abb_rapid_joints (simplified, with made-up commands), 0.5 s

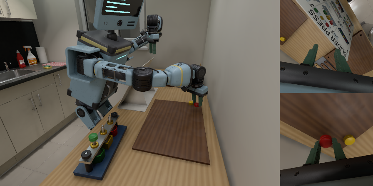R joints 104 12 -79 54 -101 79 -9, 663 -74 57, 14 16 -98, -77 64 0, 30. L joints 141 40 -78 120 124 -104 -57, 337 151 321, 0 0 -100, -60 80 0, 43. Torso joints 433. Base. Camera 576 -947 478, -28 88 -39, 96 29 -3
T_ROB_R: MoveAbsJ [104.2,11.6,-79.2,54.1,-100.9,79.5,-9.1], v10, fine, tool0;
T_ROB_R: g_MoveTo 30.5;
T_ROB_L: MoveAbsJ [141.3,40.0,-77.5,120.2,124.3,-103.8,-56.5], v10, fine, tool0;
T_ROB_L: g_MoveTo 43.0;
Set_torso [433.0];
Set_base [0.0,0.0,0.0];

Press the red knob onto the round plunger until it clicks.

T_ROB_R: MoveAbsJ [105.7,32.3,-76.3,87.0,-97.3,86.6,0.4], v300, fine, tool0;
T_ROB_R: g_MoveTo 22.6;
Set_base [-0.1,-0.1,0.0];
